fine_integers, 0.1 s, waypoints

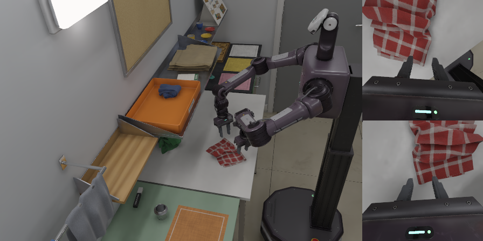R 526 -35 65, -12 12 -98, 72 69 0, 42. L 403 93 65, 12 -12 -99, -72 -70 0, 42. Base. Camera 258 1483 1324, 27 -76 -59, -96 -28 -8
52600,-3477,6543,-11708,-27391,-999,4210,40288,9289,6460,28210,-11950,2379,4231,0,0,0

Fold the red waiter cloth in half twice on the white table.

52613,-3467,6532,-11723,-27386,-992,4210,40307,9299,6465,28145,-12091,2380,4231,76,4,-1
